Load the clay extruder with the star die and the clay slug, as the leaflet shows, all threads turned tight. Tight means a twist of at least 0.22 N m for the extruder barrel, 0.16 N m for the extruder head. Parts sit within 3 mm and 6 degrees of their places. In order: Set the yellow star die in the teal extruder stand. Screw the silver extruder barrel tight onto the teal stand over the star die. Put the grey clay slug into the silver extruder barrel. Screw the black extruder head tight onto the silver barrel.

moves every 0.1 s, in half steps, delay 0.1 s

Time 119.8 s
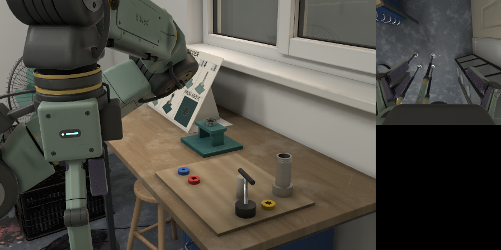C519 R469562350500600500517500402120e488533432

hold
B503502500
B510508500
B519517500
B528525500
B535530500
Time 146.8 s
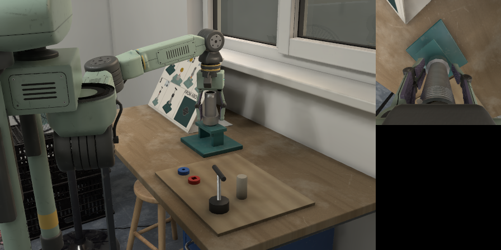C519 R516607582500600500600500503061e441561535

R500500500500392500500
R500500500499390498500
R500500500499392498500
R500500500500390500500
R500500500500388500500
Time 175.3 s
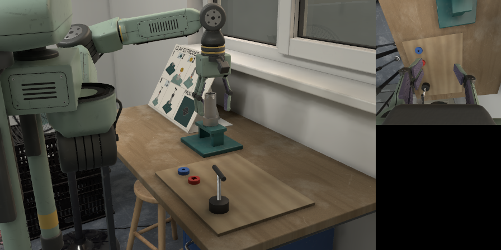C519 R515585526500600501594499533070e426540527

R499516400498490501500
R499518400498490501500
R499518400497492499500
R500518402497492499500e529504508
R501520403498490501500e543512514
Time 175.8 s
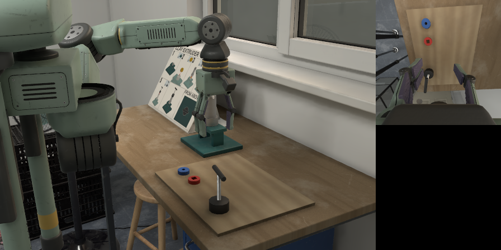C519 R515590499500600501591499541070e431539528

R500524402498492501500e547504510
R500524415497492499500e548516512
R500522433497494499500e547522512
R500520455498496501500e532510506
R500518473498496501500
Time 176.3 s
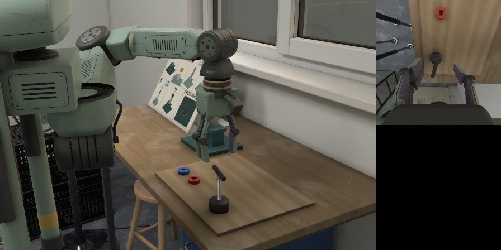C519 R515596477500600501588500547070e443542530

R500510487
hold
hold
R502514499
R504532498500500500492
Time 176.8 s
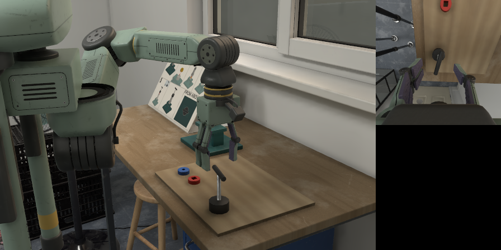C519 R515598474500600500587500549070e444542530

R503548496
R501560497
R500568500
R500572500
R500564500
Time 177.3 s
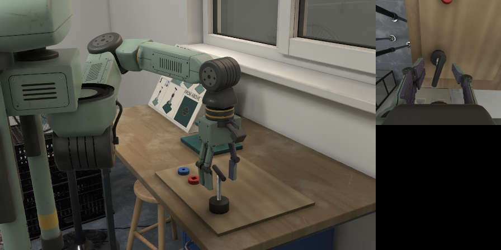C519 R515614474499600500587501549062e447548532

R500548500
R500530500
R500518500
R500510500
hold
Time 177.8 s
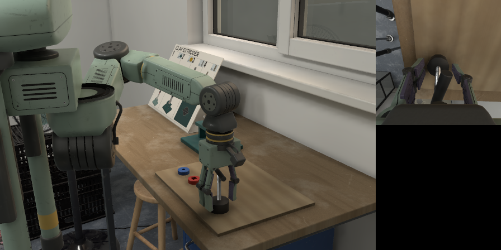C519 R515624474500600500587500549062e448552533

hold
R500498500500498500460
R500500500500498500460
R500500500500500500460
R500500500500500500460
R500500500500500500460
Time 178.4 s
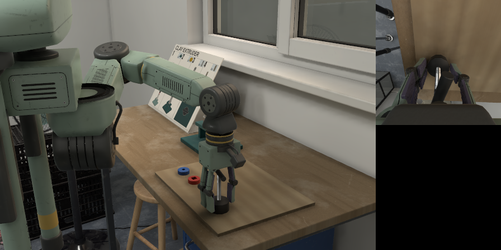C519 R515624474500600500587500549049e448552533

R500500500500500500490
R500500500500500500490
R500500500500500500490
hold
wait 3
R500488504500484500500
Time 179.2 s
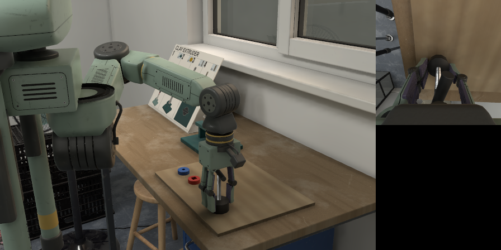C519 R515624474500600500587500549048e448552533

R500474513500468500500
R500462527500462500500
R501456542500462500500
R501454560500462500500
R500452572500462500500
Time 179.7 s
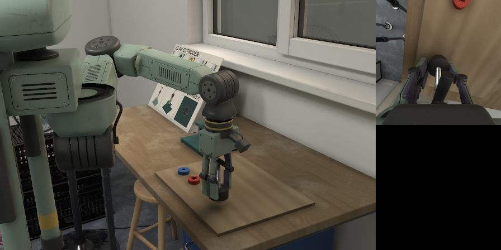C519 R515617479500600500571500570048e442547532

R500454576500462500500
R501456582502462499500
R501458582503462501500
R500460580501462502500e476500496
R500462580500462500500e482520504
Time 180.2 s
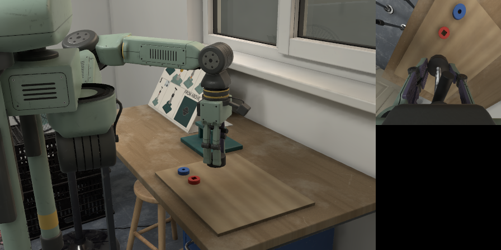C519 R515603503500600500538500593048e428544529

R501464582502462499500e489510501
R502464584503462501500
R500464585503462501500
R500466585502462499500
R500466585502462499500
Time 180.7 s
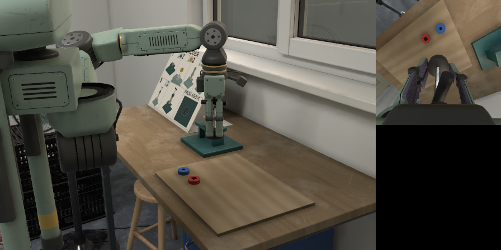C519 R515594523500600500506500600048e426544528

R501468587500462500500
R502470584500462500500
R501468587503462501500
R501468587503462501500e525500505
R502472584502462499500e530514512
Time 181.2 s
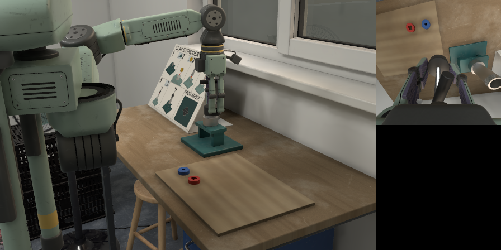C519 R516585547500600499469501595048e429540527

R501474587502460499500e536508509
R501476587503462501500
R502476584503462501500
R503482577503462501500
R501490564503462501500
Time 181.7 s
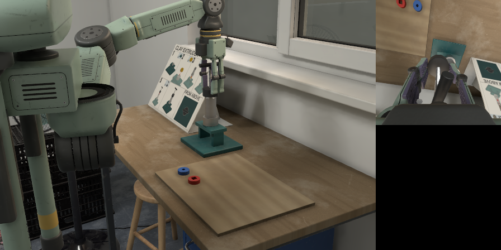C519 R516578571500600499437501578048e439541529

R500498545503462501500
R501504529502458499500
R503504514502434499500
R500502504500406500500
R502500499500394500500e500498500
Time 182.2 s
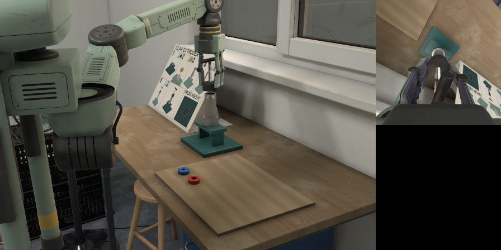C519 R516578582500600500409500542048e446540529

R500500500500392500500e500506504
R500500500500394500500
R500498500500400500500
R499498498500440500500
R500500500500478500500
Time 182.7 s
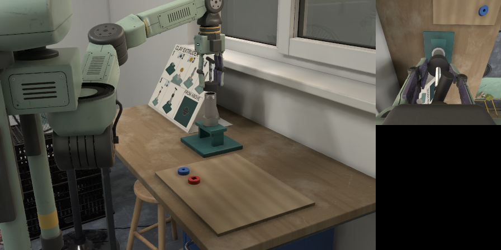C519 R516577582500600500419500442048e446539529

R500500500
hold
hold
hold
R498510496507500496500
R496518493514498493500
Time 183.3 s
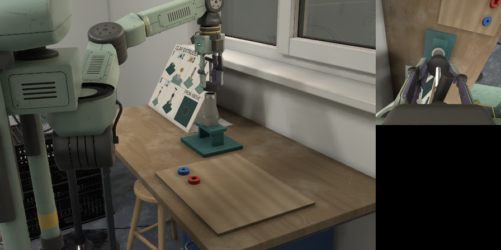C519 R516577582500600500421500439048e446539529

R496516496511498495500
R499508498
R503506501
R502502504
R503502505
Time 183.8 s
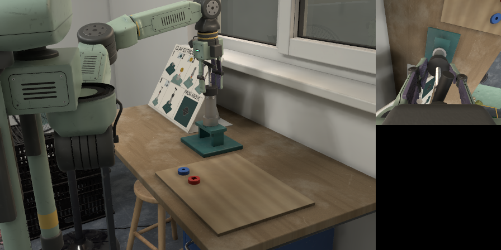C519 R516581581503600507421507438048e439539529

hold
R502506504
R502508504497500499500
R502512504494500501500
R501516502493500504500
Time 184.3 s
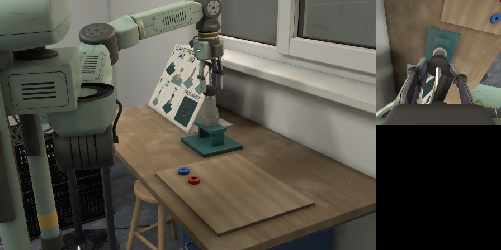C519 R516581582503600506422506438048e441540529

R499518503493500504500
R500512500493500504500
R502508499
hold
hold
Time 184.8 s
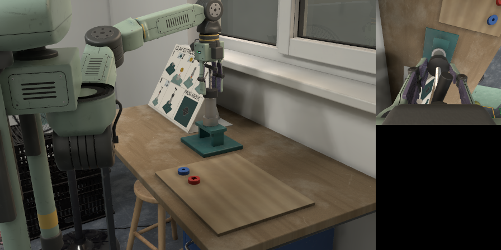C519 R516583582501600501422501438048e444541530

R502506499496546502500
R502506499496590502500
R501506497499606503500
R501506497499608503500
R501506497499608503500
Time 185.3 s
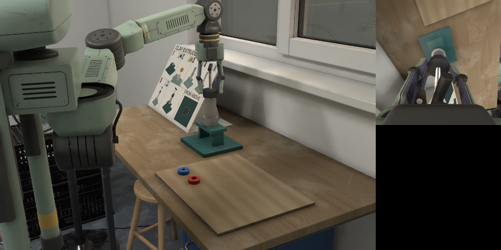C519 R516583582501600501400501496048e444543531

R499506498499608503500
R499506498499608503500
R499506498499608503500
R499506498502608504500
R499504498501608502500
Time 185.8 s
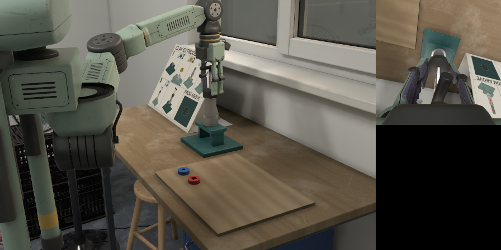C519 R516583582501600500444501583048e445546532

R497504499501606502500
R497504499501608502500
R497504499503610501500
R497504499503608501500
R498504501503608501500
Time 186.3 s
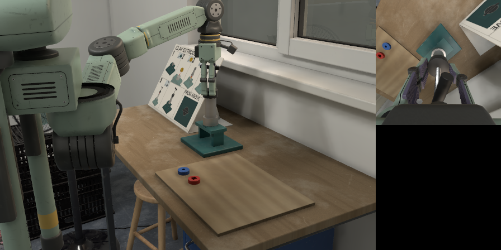C519 R516584582500600499541501591048e446548532

R498504501502606499500
R498502501502608499500e492494497
R498502501502610499500
R498502501502608499500
R499502503502604499500
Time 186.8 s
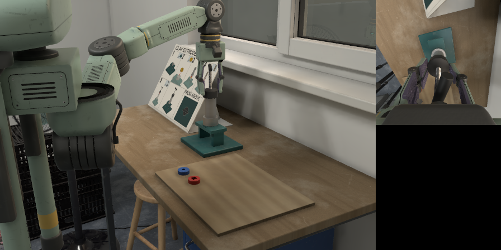C519 R516584582499600500600501504048e446549532

R499502503499606498500
R499502503499602498500
R501502502499578498500
R501502502501552497524
R501502502501526497500
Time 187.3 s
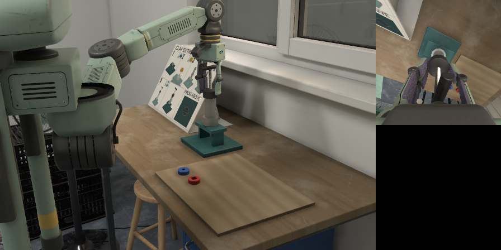C519 R516584582500600500572501431050e445550533

R501502502499508498500
R500500500
hold
R500500500500500500500
hold
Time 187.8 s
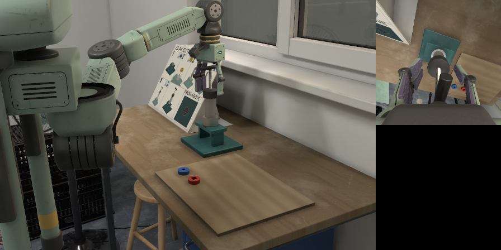C519 R516584582500600500570500428072e445551533

hold
R500500500500456500538
R500500500500410500500
R500498500500394500500
R500498500500394500500
R500500500500396500500
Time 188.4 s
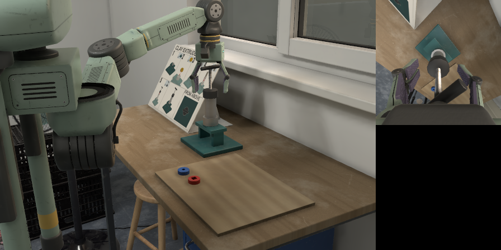C519 R516584582500600500600500493095e445549533

R500500500500394500500
R500500500500392500500
R498500501500394500500
R500500500500396500500
R500500500500394500500
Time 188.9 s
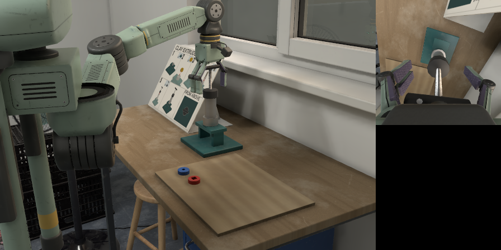C519 R516584582500600500559500581110e445547532

R500500500500396500500
R500500500499394498500
R500500500500394500500
R500500500500396500500
R502500499500394500500
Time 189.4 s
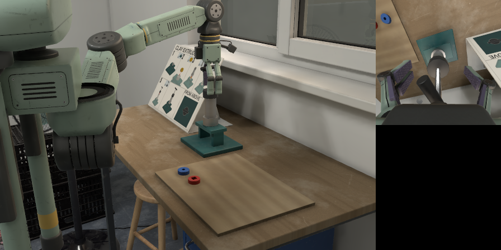C519 R516584582500600500473500596110e445545531

R500500500500394500500
R500500500500398500500
R500500500500396500500
R498500501500394500500
R499500498500396500500
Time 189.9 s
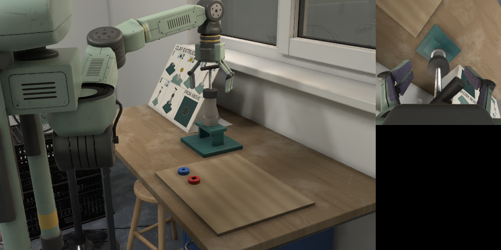C519 R516584582500600500404500529110e445542530

R500500500500394500500e500500500
R500498500500396500500
R500500500500398500500
R500500500500396500460e499496498
R500500500500394500460
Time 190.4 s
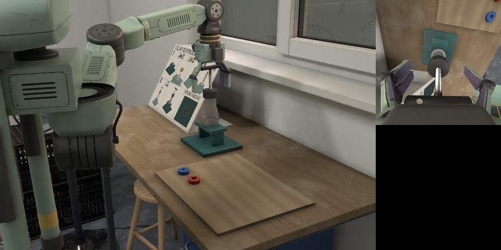C519 R516584582500600500432500427110e445540529

R500500500500396500460e500510504
R500500500500394500460
R500502500500404500466
R500498500500440500500
R500500500500478500500
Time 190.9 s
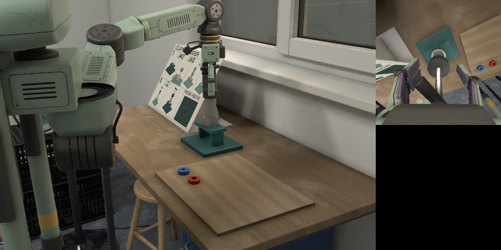C519 R516584582500600500510500401073e445540529

R500500500
hold
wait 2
R500502500500500500460
R500502500500500500460
R500500500500500500460
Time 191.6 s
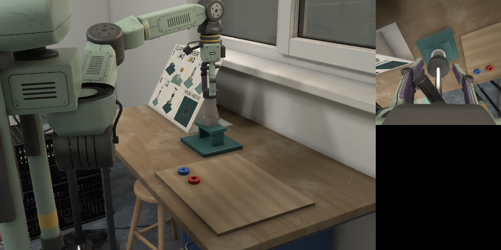C519 R516584582500600500512500401064e445540529

R500500500500500500460
R500500500500500500460
R500500500500500500490
R500500500500500500490
R500500500500500500490
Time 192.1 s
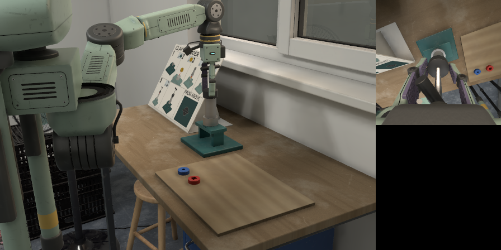C519 R516584582500600500512500401049e445539529

R500500500500508500500
R500500500500544500500
R500500500500580500500
R500500500500598500500
R500500500500600500500
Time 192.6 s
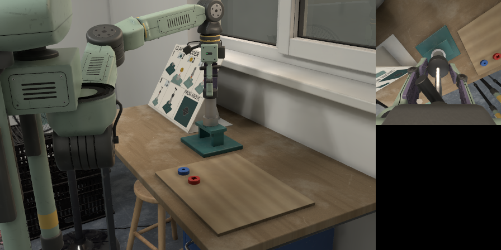C519 R516584582500600500471500404048e444541530

R500500500500604500500
R500500500500602500500
R500500500500602500500
R500500500500602500500
R500500500500602500500
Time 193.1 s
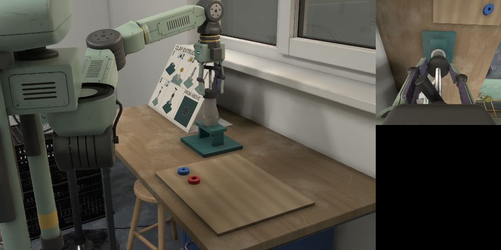C519 R516584582500600500405500470048e444544531

R500500500500604500500
R500500500500602500500
R500500500500604500500
R500500500500604500500
R500500500500600500500
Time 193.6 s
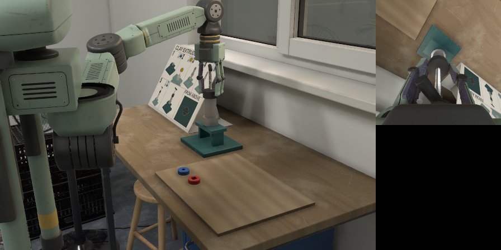C519 R516584582500600500417500555048e445546532

R500500500500600500500
R500500500500602500500
R500500500500602500500
R500500500500604500500
R500500500500600500500
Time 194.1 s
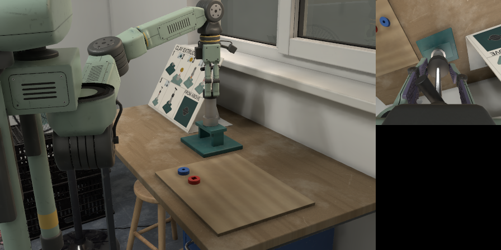C519 R516584582500600500499500600048e445549532

R500500500500602500500e496494496
R500500500500604500500
R500500500500600500500
R500500500500602500500
R500500500500604500500
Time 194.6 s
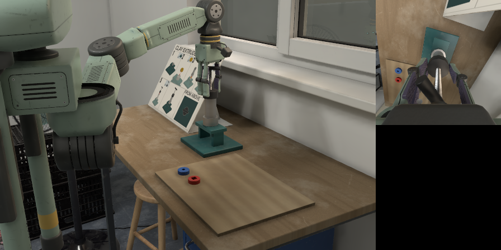C519 R516584582500600500581500558048e445549532

R498500501500604500500
R498500501500602500500
R500500500500602500500
R500500500500600500500
R500500500500576500500
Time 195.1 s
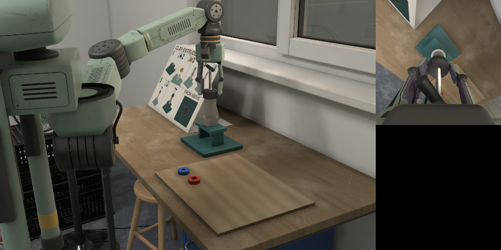C519 R516584582500600500593500464048e445551533

R500500500500550500521
R498500501500524500500
R500500500500508500500
R500500500
hold
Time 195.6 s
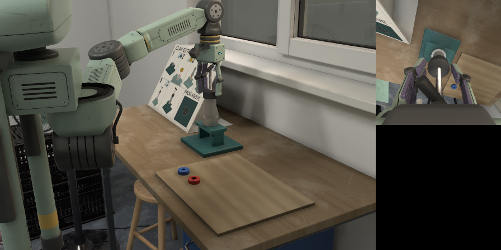C519 R516584582500600500570500429066e445551533

hold
hold
hold
R500500500500456500540
R500500500500412500500e494478492
R500500500500398500500
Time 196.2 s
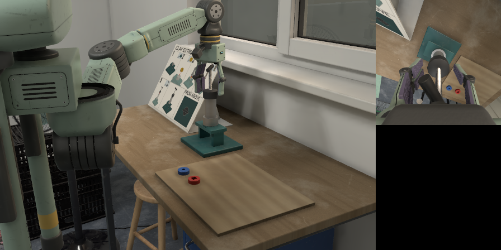C519 R516584582500600500585500447071e445551533

R500498500500396500500
R500500500499396498500
R500500500500396500500
R500500500500396500500
R502498499500398500500
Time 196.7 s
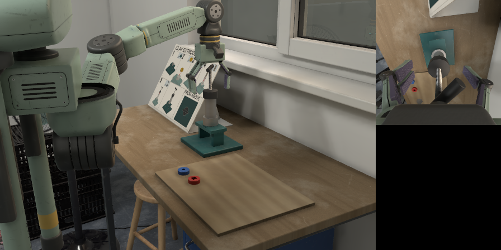C519 R516584582500600500586500551109e445546532

R500500500500398500500e496482493
R500500500500398500500
R500500500500398500500
R500500500500398500500e500500500
R500500500500396500500
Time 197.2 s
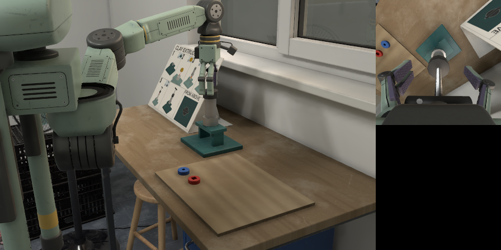C519 R516584582500600500517500599109e445543530

R500500500500396500500
R500500500500396500500
R500498500500396500460
R498500501500398500460
R500500500500396500460
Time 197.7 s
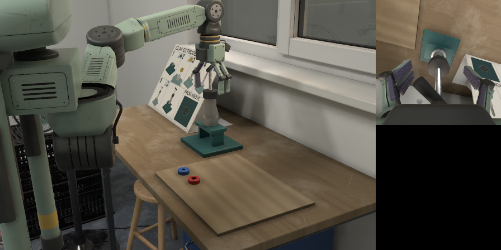C519 R516584582500600500421500561104e444540529

R500500500500396500462e499506503
R500500500500404500500
R500502500500440500500
R500498500500482500500
hold
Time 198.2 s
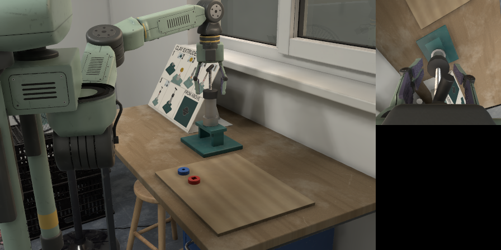C519 R516584582500600500400500499066e444540529

R500500500500500500460
R500500500500500500460
R500500500500500500460
R500500500500500500460
R500500500500500500460
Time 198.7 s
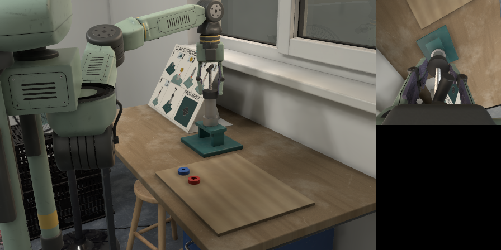C519 R516584582500600500400500499048e444540529

R500500500500500500490
R500500500500508500490
R500500500500542500490
R500502500500580500500
R500502500500596500500
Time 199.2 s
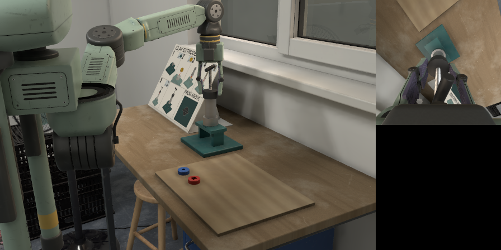C519 R516584582500600500405500530048e444541530

R500502500500600500500
R500502500500602500500
R500502500500598500500
R500502500500600500500
R500502500500600500500
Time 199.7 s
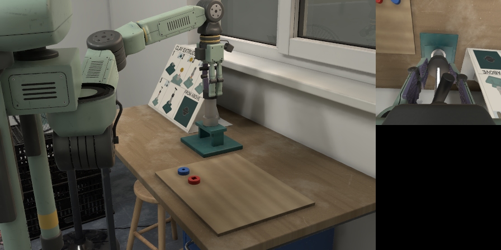C519 R516584582500600500460500592048e445544531

R500502500500600500500
R500500500500600500500
R500500500500602500500
R500500500500600500500
R500500500500600500500
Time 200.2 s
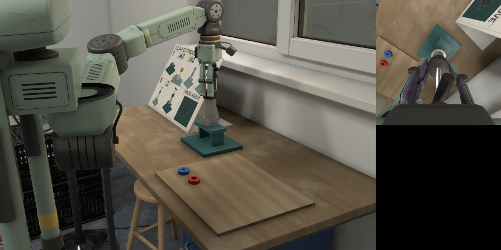C519 R516584582500600500559500580048e445547532

R500500500500600500500
R500500500500600500500
R500500500500600500500
R500500500500600500500
R500500500500602500500
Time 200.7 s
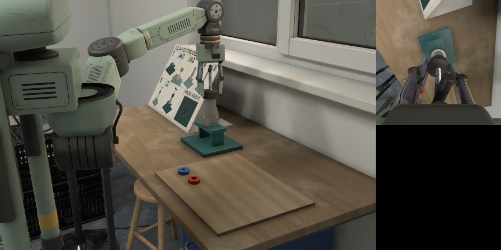C519 R516584582500600500600500498048e445549533

R500500500500600500500
R500500500500594500500
R500500500500574500500
R500500500500552500525
R500500500500526500500
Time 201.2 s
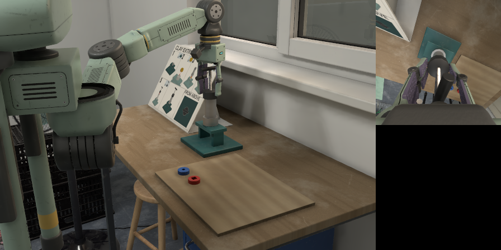C519 R516584582500600500573500432048e445550533

hold
hold
hold
hold
hold
